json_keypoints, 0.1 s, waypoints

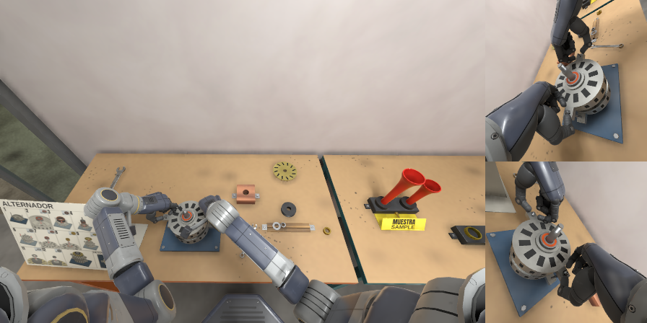R 416 125 118, -1 0 -100, 86 52 -1, 8, tips 17 31 107, 18 64 108, 7 44 74, -10 40 66, -22 39 60. L 419 289 118, 0 0 -100, -59 81 0, 8, tips 17 -31 106, 18 -64 108, 6 -44 74, -10 -40 66, -22 -39 60. Base. Head 0 50. Camera 110 2 811, 64 0 -77, 0 -100 0
{"right": {"points": [416.5, 124.8, 238.2, 403.7, 117.4, 118.3, 427.8, 132.0, 118.1], "thumb": [17.2, 30.7, 106.6], "index": [17.7, 63.8, 108.0], "middle": [6.5, 44.0, 73.9], "ring": [-9.9, 40.4, 66.0], "little": [-21.7, 39.2, 59.7]}, "left": {"points": [419.5, 288.5, 237.6, 411.0, 300.0, 117.7, 427.4, 277.3, 117.6], "thumb": [17.2, -30.7, 106.5], "index": [17.8, -63.5, 108.1], "middle": [6.3, -43.9, 74.4], "ring": [-10.1, -40.2, 66.2], "little": [-21.6, -38.8, 59.8]}, "base": [0.0, 0.0, 0.000], "head": [0.001, 0.872]}

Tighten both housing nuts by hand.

{"right": {"points": [417.7, 125.0, 239.6, 405.2, 116.6, 119.7, 428.5, 132.9, 119.5], "thumb": [17.2, 30.9, 106.5], "index": [17.7, 63.8, 108.2], "middle": [6.5, 44.0, 74.0], "little": [-21.5, 39.2, 59.8]}, "left": {"points": [418.8, 288.7, 238.3, 409.8, 299.0, 118.3, 428.6, 278.5, 118.4], "thumb": [17.3, -30.6, 106.5], "index": [17.7, -63.5, 108.2], "middle": [6.3, -43.2, 73.8], "ring": [-10.2, -40.6, 66.0], "little": [-21.4, -38.6, 60.0]}, "base": [-0.1, 0.2, 0.001]}
